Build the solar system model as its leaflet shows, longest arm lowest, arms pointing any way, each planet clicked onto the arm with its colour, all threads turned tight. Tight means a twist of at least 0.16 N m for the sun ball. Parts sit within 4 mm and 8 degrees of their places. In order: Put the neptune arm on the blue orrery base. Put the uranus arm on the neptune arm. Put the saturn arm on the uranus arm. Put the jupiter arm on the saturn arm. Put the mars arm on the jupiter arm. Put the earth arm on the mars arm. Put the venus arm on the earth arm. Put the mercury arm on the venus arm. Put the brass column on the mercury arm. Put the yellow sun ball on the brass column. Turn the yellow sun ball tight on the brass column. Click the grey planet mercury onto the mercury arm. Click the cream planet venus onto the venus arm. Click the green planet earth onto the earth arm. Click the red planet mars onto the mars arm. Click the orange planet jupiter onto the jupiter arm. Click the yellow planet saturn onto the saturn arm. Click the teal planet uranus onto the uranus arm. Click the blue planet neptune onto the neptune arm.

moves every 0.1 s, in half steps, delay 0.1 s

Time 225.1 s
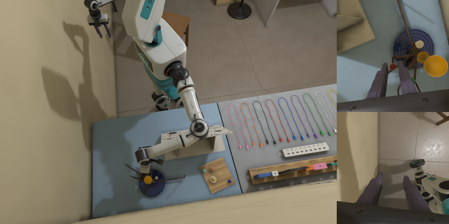C566 R371773522500600500600500505052e420725576 L457802296500600500492500400035e527729325

L599490499500490500500
L618510498501488502500
L620516499502488499500
L619518500502488499500e579510554
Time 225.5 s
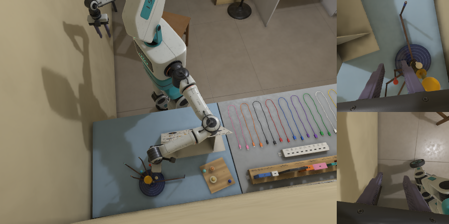C566 R371773522500600500600500505052e420725576 L479800295499600500500500400043e547730334

L619518500502488499500e575514559
Re500498500 L619518500502488499500e568512561
L619516500499488498500e560508561
L619518500499488498500e552504559
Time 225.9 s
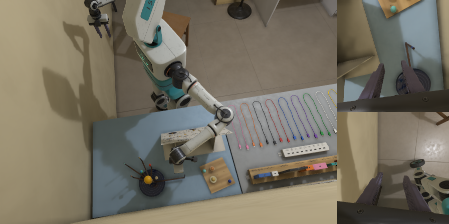C566 R371773522500600500600500505052e419726576 L505804295500600500509500400043e562733348

L620518499502488499500e548502560
L620518499500488500500e538506556
L618518498499488498500
L616522500499488498500
